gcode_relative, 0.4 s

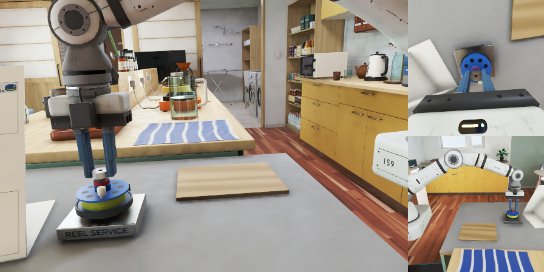R 767 0 95, 0 0 -100, -98 20 0, 25. Base. Camera 685 478 255, -19 -95 -24, -98 20 -5

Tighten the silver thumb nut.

G91 G1 X-0.1 Y0.1 Z-0.1 A-0.1 B0.0 C-44.3 S0.0
